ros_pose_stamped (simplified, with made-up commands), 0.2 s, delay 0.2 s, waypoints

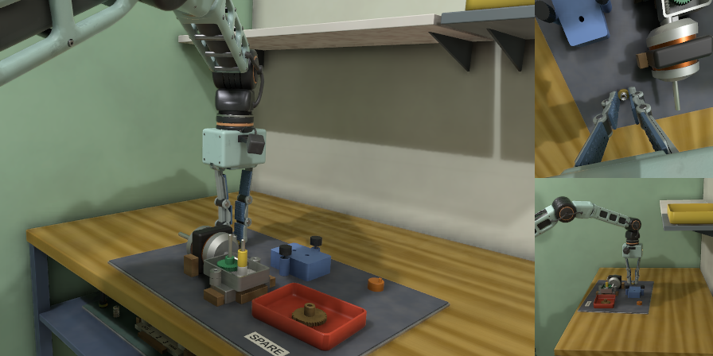R 607 298 36, 0 -1 -100, -100 2 0, 20. Base. Camera 95 -313 288, 68 71 -19, 72 -69 3
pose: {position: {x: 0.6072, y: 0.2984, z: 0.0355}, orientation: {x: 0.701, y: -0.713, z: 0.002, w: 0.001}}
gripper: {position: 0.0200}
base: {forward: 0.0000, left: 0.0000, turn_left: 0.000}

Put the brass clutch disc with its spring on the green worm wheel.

pose: {position: {x: 0.6008, y: 0.2915, z: 0.0915}, orientation: {x: 0.702, y: -0.712, z: 0.002, w: 0.002}}
gripper: {position: 0.0160}
base: {forward: 0.0002, left: 0.0001, turn_left: 0.000}
